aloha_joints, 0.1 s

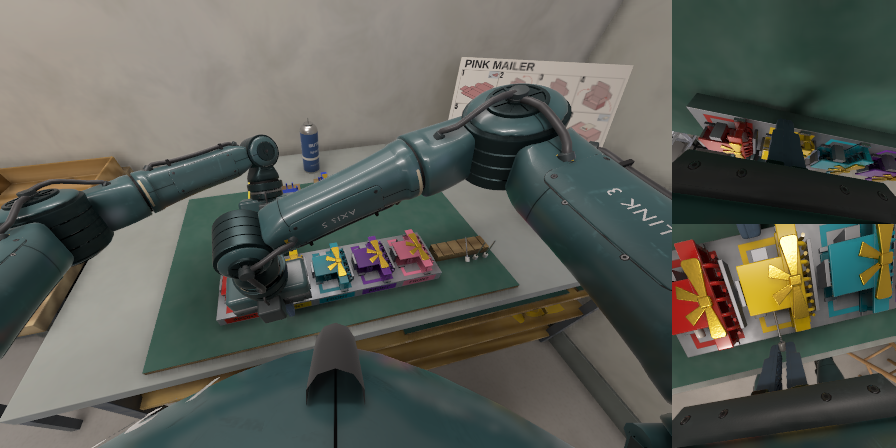R joints 96 -6 -106 102 -92 78 95, 309 89 887, 10 -7 -99, 23 -97 9, 8. L joints 74 26 -82 72 103 -102 -120, 445 124 878, -50 -12 -85, 23 -97 1, 0. Torso joints 380. Base. Head 0 46. Camera 109 0 1310, 70 0 -72, 0 -100 0
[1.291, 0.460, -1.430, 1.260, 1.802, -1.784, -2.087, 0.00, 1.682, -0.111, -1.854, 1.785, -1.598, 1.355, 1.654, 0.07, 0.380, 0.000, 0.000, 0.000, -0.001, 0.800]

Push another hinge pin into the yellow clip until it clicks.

[1.273, 0.464, -1.438, 1.267, 1.790, -1.762, -2.090, 0.00, 1.681, -0.109, -1.852, 1.766, -1.594, 1.356, 1.633, 0.00, 0.380, 0.000, 0.000, 0.000, 0.000, 0.800]
